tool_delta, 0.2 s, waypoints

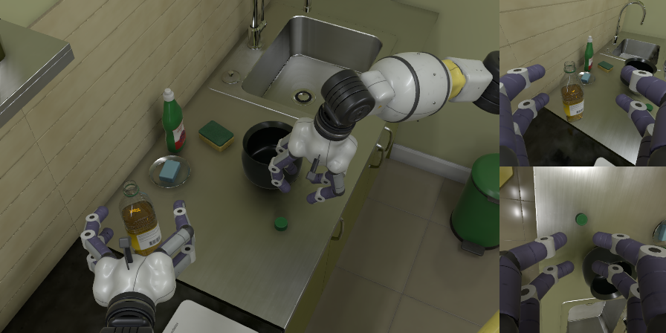R 107 1128 879, -22 97 12, -92 -25 30, 44, tips 29 -39 233, 29 30 232, -29 30 232, -29 -30 232. L -245 1005 678, -8 29 95, 100 0 9, 135, tips 29 80 235, 29 -80 235, -29 -80 235, -29 80 235. Camera 1302, -1 77 64, 100 2 0

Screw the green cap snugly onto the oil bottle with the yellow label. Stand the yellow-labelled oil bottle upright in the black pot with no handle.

R501510556512498489516t500497502i500513503m500513503r500487503 L447482521504500499501t500500500i500500500m500500500r500501500
